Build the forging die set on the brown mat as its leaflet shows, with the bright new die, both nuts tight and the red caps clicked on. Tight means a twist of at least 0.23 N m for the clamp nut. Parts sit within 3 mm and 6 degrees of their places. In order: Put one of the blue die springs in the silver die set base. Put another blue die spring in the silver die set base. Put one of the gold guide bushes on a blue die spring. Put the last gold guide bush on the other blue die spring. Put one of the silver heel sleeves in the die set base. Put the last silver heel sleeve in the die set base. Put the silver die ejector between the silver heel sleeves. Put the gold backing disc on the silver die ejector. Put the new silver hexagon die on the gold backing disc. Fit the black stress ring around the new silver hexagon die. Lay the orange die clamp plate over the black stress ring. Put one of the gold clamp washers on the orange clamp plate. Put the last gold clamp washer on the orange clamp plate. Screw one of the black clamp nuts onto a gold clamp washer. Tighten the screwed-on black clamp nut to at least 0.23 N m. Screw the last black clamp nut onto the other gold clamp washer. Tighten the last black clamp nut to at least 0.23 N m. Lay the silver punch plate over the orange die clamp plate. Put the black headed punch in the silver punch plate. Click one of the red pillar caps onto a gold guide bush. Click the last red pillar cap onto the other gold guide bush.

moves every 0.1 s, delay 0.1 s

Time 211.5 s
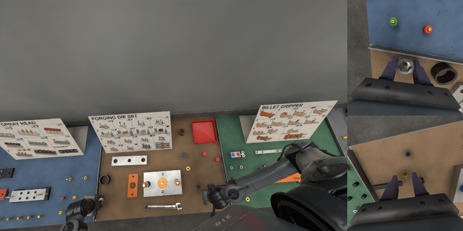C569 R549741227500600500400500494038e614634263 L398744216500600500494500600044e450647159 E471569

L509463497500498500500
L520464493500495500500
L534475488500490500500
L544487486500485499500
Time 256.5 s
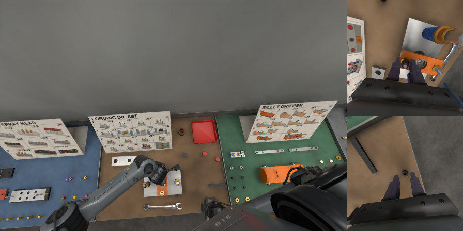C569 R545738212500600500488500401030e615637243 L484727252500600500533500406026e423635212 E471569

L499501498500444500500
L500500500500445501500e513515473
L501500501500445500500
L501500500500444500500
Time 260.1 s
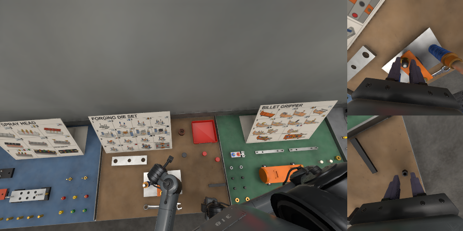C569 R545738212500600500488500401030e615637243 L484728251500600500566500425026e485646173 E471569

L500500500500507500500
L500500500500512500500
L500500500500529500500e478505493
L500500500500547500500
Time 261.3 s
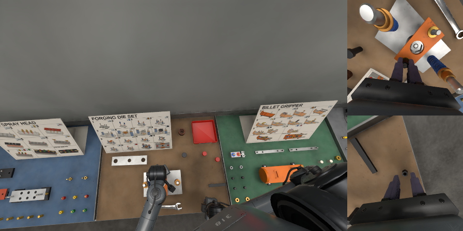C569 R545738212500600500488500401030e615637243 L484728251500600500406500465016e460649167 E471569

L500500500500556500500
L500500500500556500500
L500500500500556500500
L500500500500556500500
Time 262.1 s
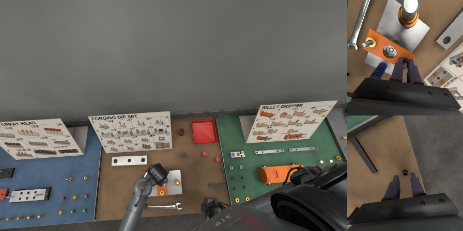C569 R545738212500600500488500401030e615637243 L484728251500600500478500597016e448649174 E471569

L500500500500556500500
L500500500500556500500
L500500500500556500500
L500500500500556500500
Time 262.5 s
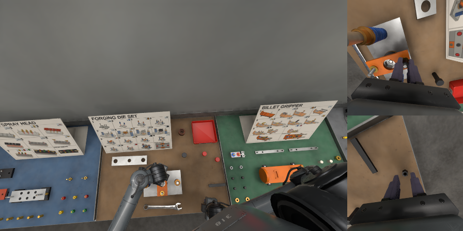C569 R545738212500600500488500401030e615637243 L484728251500600500558500581016e440648184 E471569

L500500500500556500500
L500500500500556500500
L500500500500556500500
L500500500500556500500
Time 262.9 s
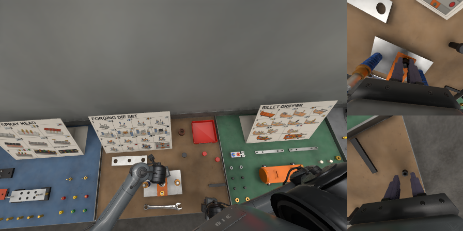C569 R545738212500600500488500401030e615637243 L484728251500600500600500510016e430643197 E471569

L500500500500556500500e484487526
L500500500500556500500
L500500500500556500500
L500500500500556500500
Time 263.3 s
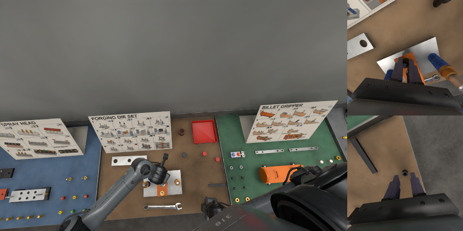C569 R545738212500600500488500401030e615637243 L484728251500600500573500431016e424637209 E471569

L500500500500556500500e493485524
L500500500500555500500
L500500500500555500500
L500500500500552500500
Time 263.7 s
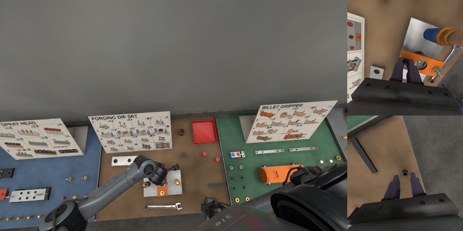C569 R545738212500600500488500401030e615637243 L484728251500600500497500400016e421629220 E471569

L500500500500532500500
L500500500500511500500
hold
hold
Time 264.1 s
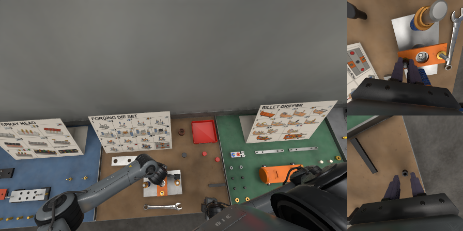C569 R545738212500600500488500401030e615637243 L484728251500600500468500405016e420627224 E471569

L500500500500498500510
L500500500500497500500
L500500500500494500500
L500500500500487500500
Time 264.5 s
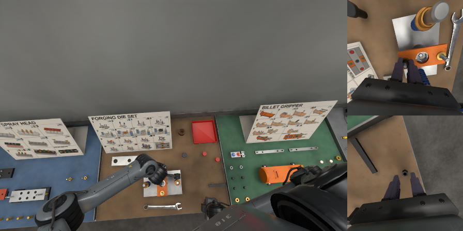C569 R545738212500600500488500401030e615637243 L484728251500600500473500404016e421627223 E471569

L500500500500469500500e502512485
L500500500500451500500
L500500500500444500500
L500500500500443500500
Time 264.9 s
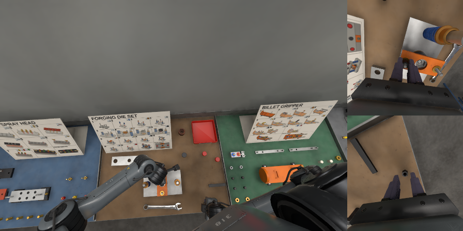C569 R545740213500600500489500401030e615639244 L483730252500600500536500407026e421635215 E471569

L500501500500442500500e511517472
L501500500500442500500
L501500499500442500500
L500500500500442500500
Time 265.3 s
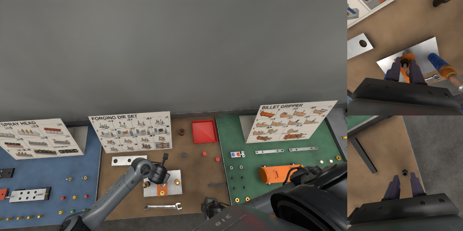C569 R545738212500600500488500401030e615637243 L484728251500600500595500469026e427640203 E471569

L500500500500442500500e518515471
L500500501500443501500
L501500500500443501500
L500500500501442500500e523511468
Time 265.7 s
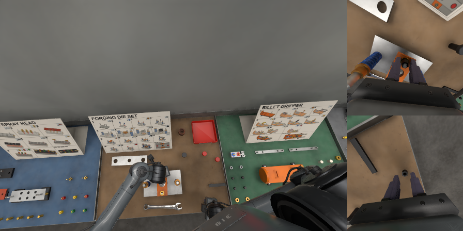C569 R545738212500600500488500401030e615637243 L484728251500600499585500553026e435646191 E471569

L500500500501443500500
L500500499500443500500
L500500501500442501500
L500500500500443501500
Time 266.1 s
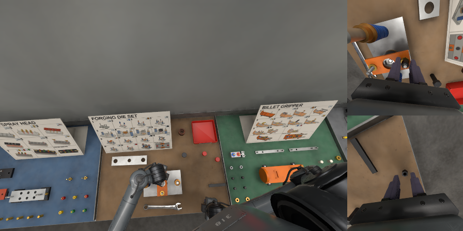C569 R545740213500600500489500401030e615639244 L483731252500600499511501599026e445652179 E471569

L500499500501443500500
L500500500501443500500
L501500501500443501500
L501500501500443500500
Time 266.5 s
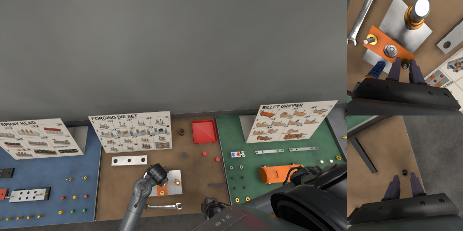C569 R545740213500600500489500401030e615639244 L483731252500600500431500572026e452652172 E471569

L500500500500443500500
L499500500500443501500
L501499501500443501500
L500500500501443501500
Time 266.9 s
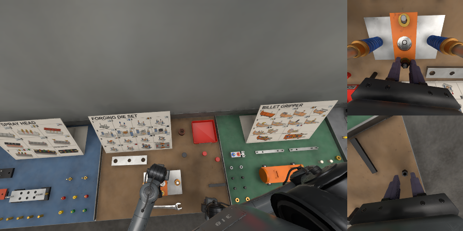C569 R545740213500600500489500401030e615639244 L483730252500600499400500492026e458652169 E471569

L500500499500443500500
L500500500500442500500
L500500501500442501500
L500500500500447501500
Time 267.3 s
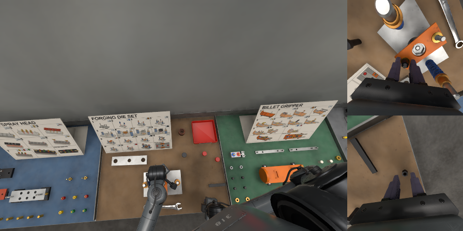C569 R545740213500600500489500401030e615639244 L483730252500600500443500418026e465652168 E471569

L500500500500467500500
hold
L499500500500499501500
hold
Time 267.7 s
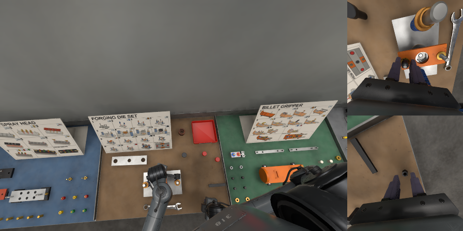C569 R545740213500600500489500401030e615639244 L483730252500600500469500405026e468652169 E471569

L500500500
L501500500500501500474
L500500500500502500500
L500500500500503500500
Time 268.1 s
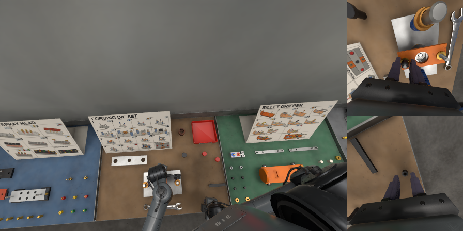C569 R545740213500600500489500401030e615639244 L483731252500600500468500405026e467652169 E471569

L500500501500506500500
L500500501500512500500
L500500500500530500500
L500500500500549500500
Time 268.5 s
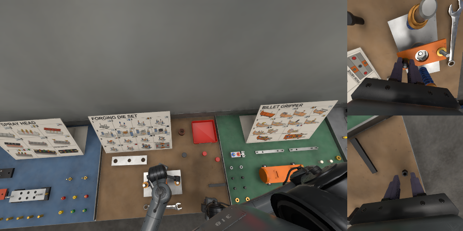C569 R545740213500600500489500401030e615639244 L483731252500600500446500416018e465652169 E471569

L500500500500557500500
L500500500500558500500
L500500500500558500500
L500500500500558500500
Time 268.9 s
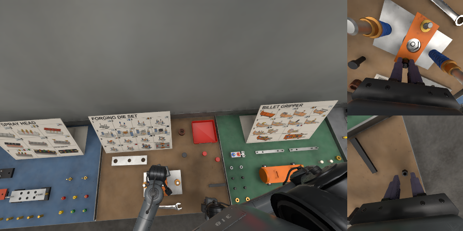C569 R545740213500600500489500401030e615639244 L483731252500600500401500487018e458652168 E471569

L500500500500558500500
L500500500500558500500
L500500500500558500500
L500500500500558500500
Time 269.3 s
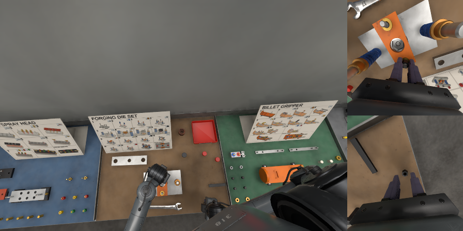C569 R545740213500600500489500401030e615639244 L483731252500600500427500569018e452652171 E471569

L500500500500558500500
L500500500500558500500
L500500500500558500500
L501500500500559500500
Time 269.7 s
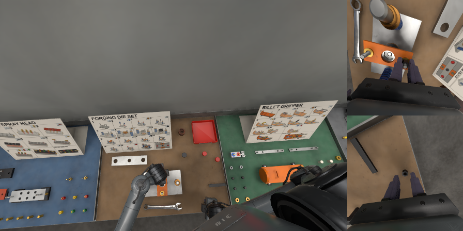C569 R545740213500600500489500401030e615639244 L483731252500600500506500600018e445652178 E471569

L501500500500559500500
L501500500500558500500
L501500500500558500500
L501500500501558500500
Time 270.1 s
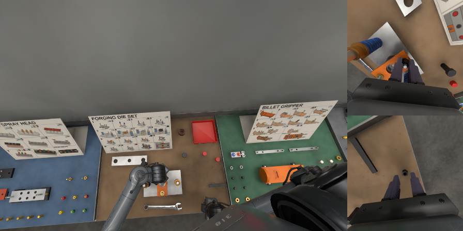C569 R545740213500600500489500401030e615639244 L483731252500600500582500558018e436649190 E471569

L501500500501558500500
L500500500500557500500e481486528
L500500500500557500500
L500500500500558500500
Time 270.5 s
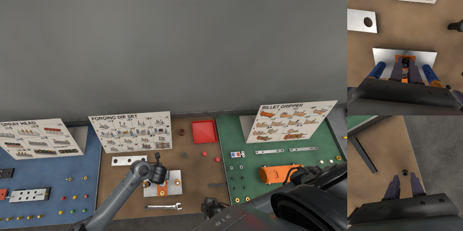C569 R545738212500600500488500401030e615637243 L484728251500600500596500473018e427640203 E471569

L500500500500558500500
L500500500500557500500e490485525
L500500500500557500500
L500500500500558500500
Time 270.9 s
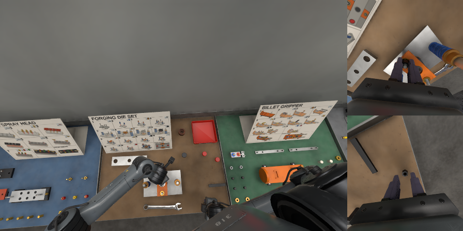C569 R545738212500600500488500401030e615637243 L484728251500600500540500409018e422633215 E471569

L500500500500558500500
L500500500500553500500
L500500500500533500500e499492512
L500500500500511500500
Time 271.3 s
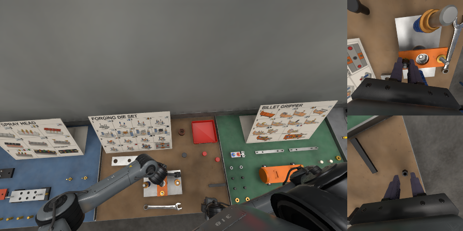C569 R545738212500600500488500401030e615637243 L484728251500600500469500405018e421627224 E471569

hold
hold
L500500500500499500510
L500500500500497500508
L500500500500493500500
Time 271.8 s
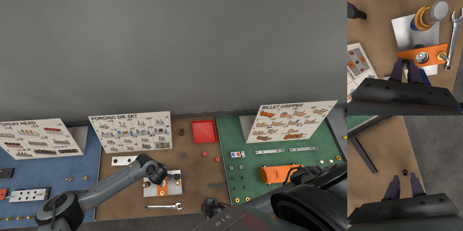C569 R545738212500600500488500401030e615637243 L484728251500600500470500405018e421627224 E471569

L500500500500487500500
L500500500500469500500
L500500500500451500500
L500500500500444500500
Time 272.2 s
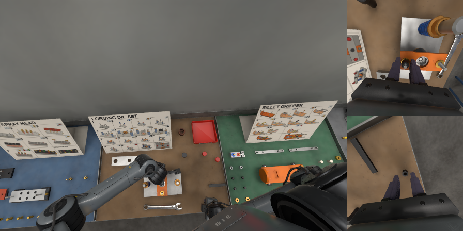C569 R545738212500600500488500401030e615637243 L484728251500600500515500401026e421631218 E471569

L501500500500443500500e508518473
L500500500500443501500
L500501499500442501500
L500500501501442500500
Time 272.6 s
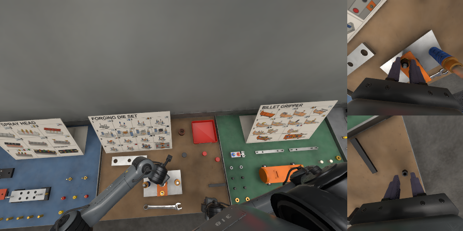C569 R545738212500600500488500401030e615637243 L484728251500600500586500448026e425638207 E471569

L500500500501442500500e514515470
L500500500500443500500
L501500500500442500500
L500500501500443500500
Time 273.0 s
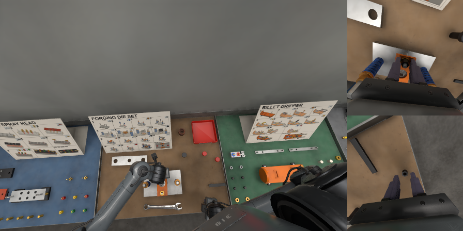C569 R545738212500600500488500401030e615637243 L484728251500600500594500534026e432644195 E471569

L500500500500443500500e524512468
L500500500500442501500
L501500499500442501500
L500500500501443500500
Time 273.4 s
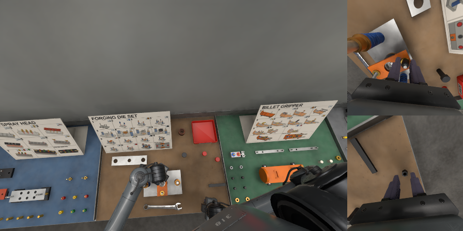C569 R545738212500600500488500401030e615637243 L484728251500600499533501594026e443649181 E471569

L500500500501443500500
L500499500500443501500
L501499501500443501500
L500500501501443500500
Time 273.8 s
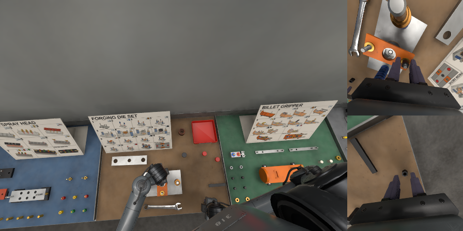C569 R545738212500600500488500401030e615637243 L484728251500600499448501586026e450649173 E471569

L500500500501443500500
L500500500500443500500
L500500500500443500500
L500500500500443501500
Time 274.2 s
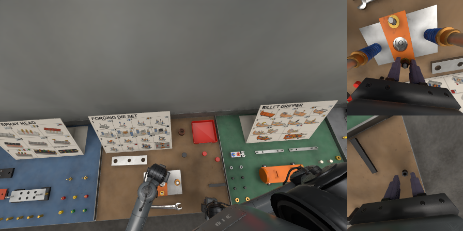C569 R545738212500600500488500401030e615637243 L484728251501600500401501515026e456649168 E471569

L500500500500442501500
L500500501500442500500
L501500500500443500500
L500500500500443501500
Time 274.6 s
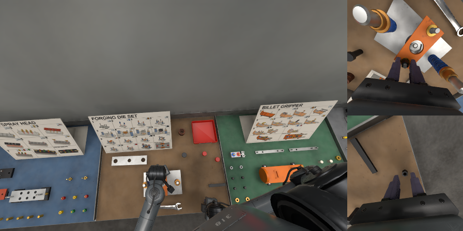C569 R545738212500600500488500401030e615637243 L484728251501600500426500433026e463649167 E471569

L500500500500447501500
L500500500500467500500
hold
L499500500500499501500
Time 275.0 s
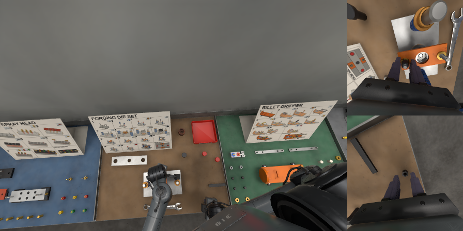C569 R545738212500600500488500401030e615637243 L484728251501600500469500405026e469649168 E471569

hold
hold
L500500500500501500474
hold
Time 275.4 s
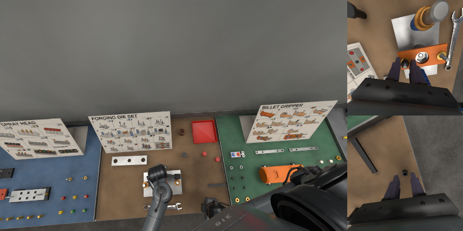C569 R545738212500600500488500401030e615637243 L484728251500600500468500405026e468649168 E471569

L500500500500500500500
hold
hold
hold
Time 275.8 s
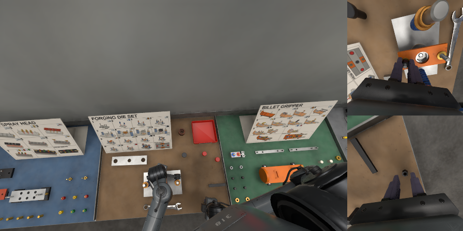C569 R545738212500600500488500401030e615637243 L484728251500600500468500405018e468649168 E471569

L500500500500504500500
L500500500500524500500
L500500500500545500500
L500500500500555500500
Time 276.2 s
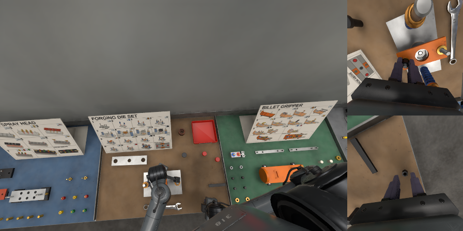C569 R545738212500600500488500401030e615637243 L484728251500600500437500422018e464649168 E471569

L500500500500557500500
L500500500500557500500
L500500500500558500500
L500500500500558500500
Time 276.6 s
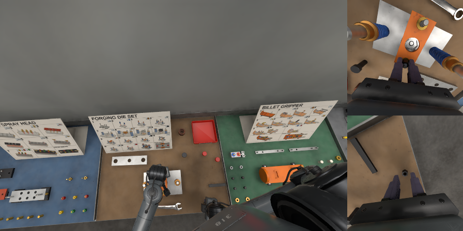C569 R545738212500600500488500401030e615637243 L484728251500600500400500497018e457649168 E471569

L500500500500557500500
L500500500500557500500
L500500500500557500500
L500500500500557500500
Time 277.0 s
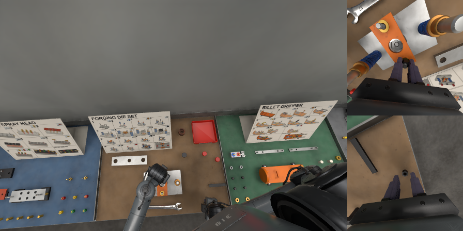C569 R545738212500600500488500401030e615637243 L484728251500600500433500574018e451650171 E471569

L500500500500557500500
L500500500500558500500
L500500500500558500500
L500500500500557500500
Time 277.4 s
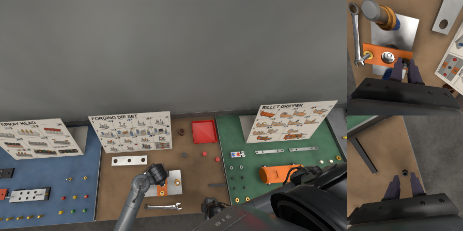C569 R545738212500600500488500401030e615637243 L484728251500600500514500599018e445649179 E471569

L500500500500557500500
L500500500500558500500
L500500500500558500500
L500500500501557500500
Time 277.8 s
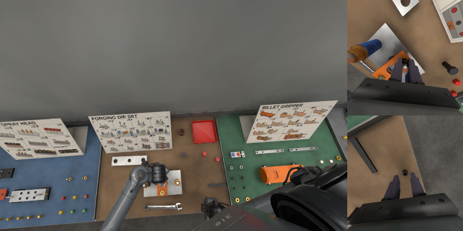C569 R545738212500600500488500401030e615637243 L484728251500600500585500553018e435646191 E471569

L500500500500557500500
R500501500500503500500 L500500500500557500500
R500503500500507500500 L500500500500557500500e484486527
R500505499500510500500 L500500500500557500500
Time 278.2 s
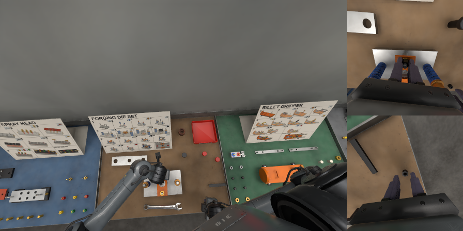C569 R545738212500600500483500401030e615637241 L484729251500600500595500470018e426640204 E471569

R501506499500511500500 L500500500500557500500
R500509500500511500500 L500500500500556500500
R500512500500510500500 L500500500500555500500
R500515500 L500500500500549500500e495487520
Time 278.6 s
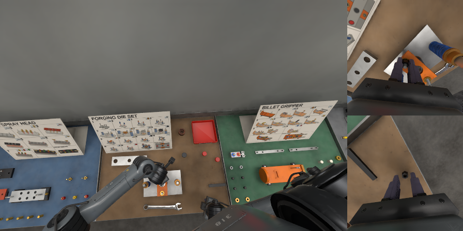C569 R545743212500600500467500405030e615637237 L484728251500600500539500408018e422632216 E471569

R500517500500502500500 L500500500500540500500
R499511499 L500500500500523500500
hold
R501500500
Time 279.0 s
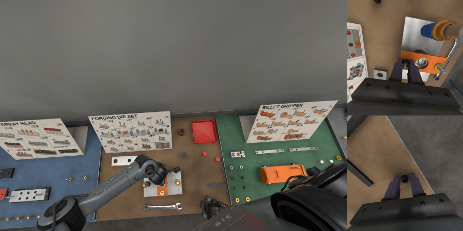C569 R545750213500600500466500406030e612641236 L483731252500600500504500400018e421632221 E471569

L500500500500501500500
hold
hold
R500500500500500500470 L500500500500500500510
L500500500500500500508
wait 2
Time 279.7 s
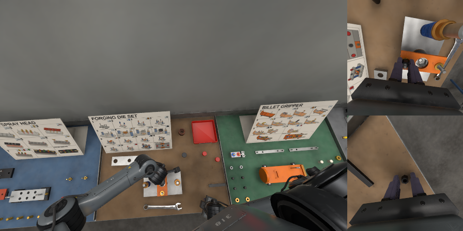C569 R545750213500600500466500406030e612641237 L483731252500600500503500400024e421632221 E471569

hold
hold
hold
hold
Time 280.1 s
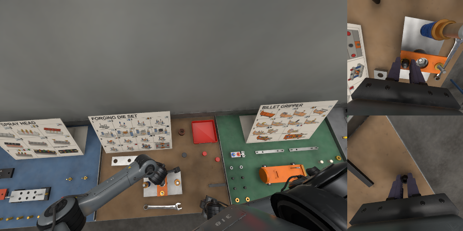C569 R545750213500600500466500406016e612641237 L483731252500600500503500400026e421632221 E471569

hold
hold
L498487501500495500540
R499498500 L494475502500488500540
R496486501500498500500 L489480505500478500540
